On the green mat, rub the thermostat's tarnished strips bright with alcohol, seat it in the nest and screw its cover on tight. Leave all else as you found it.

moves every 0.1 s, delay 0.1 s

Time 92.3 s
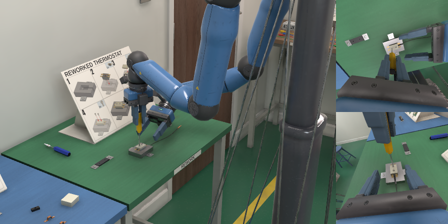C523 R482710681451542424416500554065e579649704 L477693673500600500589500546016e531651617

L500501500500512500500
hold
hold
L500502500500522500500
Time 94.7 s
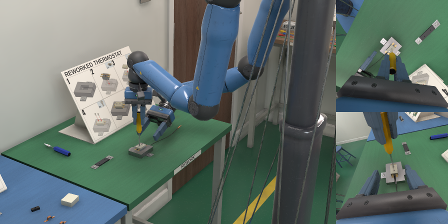C523 R482710681451542424416500554065e579649704 L477694673500600500403500523016e531651617

L500502500500552500500
L500502500500552500500
L500501500500549500500
L500498500500531500500
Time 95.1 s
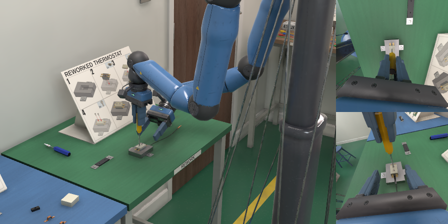C523 R483710681451542424416500554065e579649704 L477694673499600500439500579016e531651617

L500495500500508500500
L500496500500480500500
L500498499500458500500
L500499499500449500500
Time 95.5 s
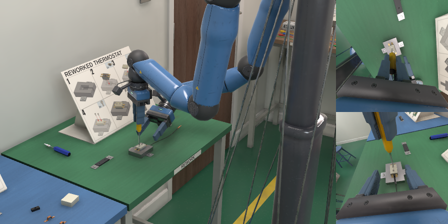C523 R482710681451542424416500554065e579649704 L477692673499600500449500586016e531651617

L500500500500448500500
L500500500500447500500
L501500500500447500500
L501500500501447500500
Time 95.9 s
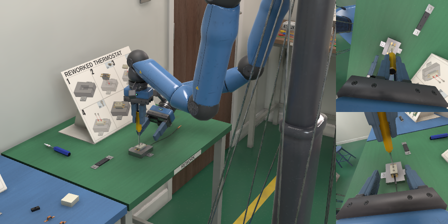C523 R482710681451542424416500554065e579649704 L477692673500600499401500515016e531651617

L500500500501447500500
L500500500500447500500
L500500500500447500500
L500500500500447500500
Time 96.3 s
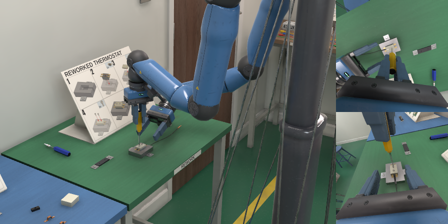C523 R482710681451542424416500554065e579649704 L477693673500600500421500439016e531651617

L500500500500447499500
L501499500500447500500
L501499500500447500500
L500500500500447500500
